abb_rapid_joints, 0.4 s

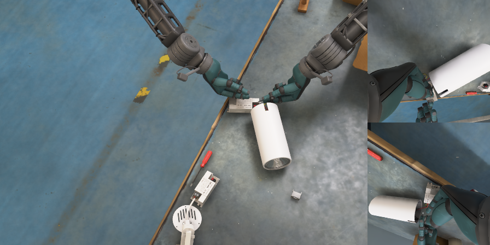R joints 48 4 -85 60 102 -33 122, 473 231 72, 4 100 1, -11 1 -99, 2, tips 15 34 125, 16 59 125, 7 44 74, -10 40 66. L joints 17 73 -58 103 95 -21 133, 462 297 66, 60 -77 -22, 13 -17 98, 0, tips 15 -42 125, 16 -52 126, 7 -44 68, -10 -41 61. Torso joints 409. Base. Camera 1242 498 1352, -42 -27 -87, -42 90 -8
T_ROB_R: MoveAbsJ [47.7,3.8,-85.0,60.4,102.0,-32.9,122.5], vmax, fine, tool0;
T_ROB_R: g_MoveTo 1.9;
T_ROB_R: Set_thumb [15.5,34.5,124.5];
T_ROB_R: Set_index [15.8,59.1,125.4];
T_ROB_R: Set_middle [6.5,43.7,73.7];
T_ROB_R: Set_ring [-9.7,40.5,65.9];
T_ROB_L: MoveAbsJ [17.0,73.3,-58.1,103.1,95.1,-21.4,132.6], vmax, fine, tool0;
T_ROB_L: g_MoveTo 0.0;
T_ROB_L: Set_thumb [14.8,-42.2,125.3];
T_ROB_L: Set_index [16.5,-52.0,125.7];
T_ROB_L: Set_middle [6.5,-44.0,68.2];
T_ROB_L: Set_ring [-10.0,-41.1,60.8];
Set_torso [408.9];
Set_base [0.0,0.0,0.0];

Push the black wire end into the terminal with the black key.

T_ROB_R: MoveAbsJ [50.7,5.4,-87.8,63.2,94.9,-32.2,114.6], vmax, fine, tool0;
T_ROB_R: g_MoveTo 1.8;
T_ROB_R: Set_thumb [15.4,34.6,124.5];
T_ROB_R: Set_index [15.5,59.6,125.9];
T_ROB_R: Set_middle [6.5,43.7,73.8];
T_ROB_R: Set_ring [-9.7,40.3,65.3];
T_ROB_L: MoveAbsJ [17.0,73.3,-58.1,103.2,95.1,-21.4,132.7], vmax, fine, tool0;
T_ROB_L: Set_thumb [14.8,-49.3,122.8];
T_ROB_L: Set_index [17.6,-43.5,122.6];
T_ROB_L: Set_middle [6.5,-44.0,68.0];
T_ROB_L: Set_ring [-9.9,-40.6,61.3];
Set_base [0.0,-0.1,0.0];
